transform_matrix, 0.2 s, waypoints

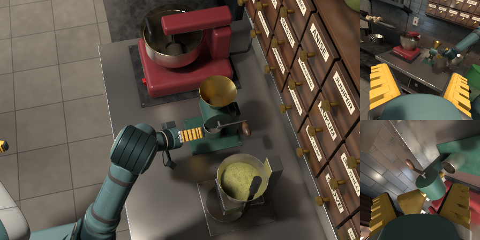R 354 -546 218, 21 -91 -35, 42 41 -81, 87. L 442 45 329, 32 -94 -9, -93 -33 14, 87. Camera -298 -351 1529, 47 -11 -87, -22 -98 0
right matrix: -0.881 0.424 0.208 0.354 -0.020 0.407 -0.913 -0.546 -0.472 -0.809 -0.350 0.218; gripper: 0.087
left matrix: 0.164 -0.932 0.322 0.442 -0.036 -0.332 -0.943 0.045 0.986 0.144 -0.088 0.329; gripper: 0.087

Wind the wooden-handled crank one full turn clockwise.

done
